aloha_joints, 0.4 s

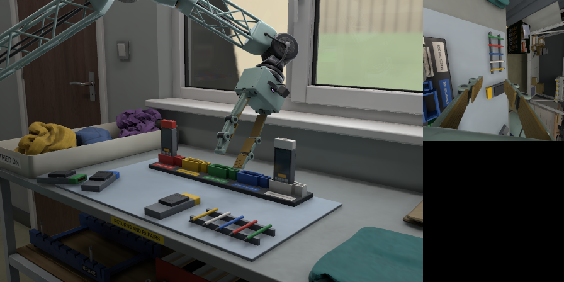R joints 46 53 67 -28 90 63, 495 -700 147, -64 0 -77, -75 20 63, 67. Torso joints 19. Base. Camera -414 -1410 439, 74 64 -22, 65 -76 0
[0.797, 0.926, 1.167, -0.481, 1.576, 1.101, 0.38, 0.019, 0.000, 0.000, 0.000]

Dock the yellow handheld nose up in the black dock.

[0.779, 0.941, 1.273, -0.560, 1.613, 0.456, 0.38, 0.019, 0.000, 0.000, 0.000]
